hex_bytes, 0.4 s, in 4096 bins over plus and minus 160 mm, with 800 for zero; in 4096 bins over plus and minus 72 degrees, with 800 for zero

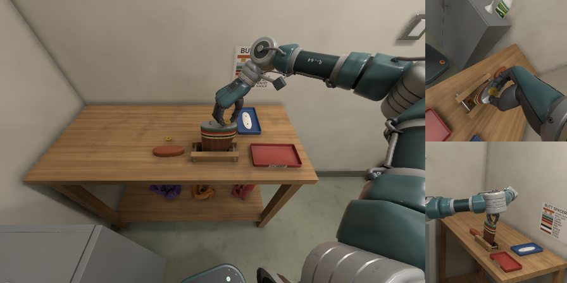R 54 365 422, -1 100 3, -93 1 -36, 18, tips 16 31 124, 23 65 125, 6 62 124, -10 40 59, -21 41 54. Base. Head -18 48. Camera 1365, 0 75 66, 100 -1 0

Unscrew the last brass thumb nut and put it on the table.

80280E80A7F38082D6F7880080080080080080080080080080180D7EE7FA80D7DC800800800800800
